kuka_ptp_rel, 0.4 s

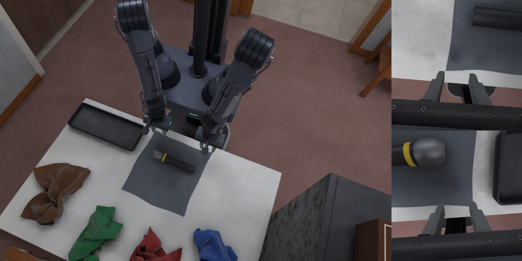R joints -46 43 -18 127 -13 22 44, 307 -49 858, 0 0 -100, -1 -100 0, 42. L joints -26 30 -22 137 -29 19 34, 301 175 861, 0 0 -100, 0 -100 0, 41. Torso joints 528. Base. Camera 798 261 1940, -45 -13 -88, -36 93 5

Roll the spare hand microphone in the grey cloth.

R: PTP_REL {A1 0.90, A2 5.12, A3 -0.27, A4 1.23, A5 -0.13, A6 -6.43, A7 0.38}
L: PTP_REL {A1 -0.21, A2 8.10, A3 -1.33, A4 -0.76, A5 -0.48, A6 -7.36, A7 1.95}
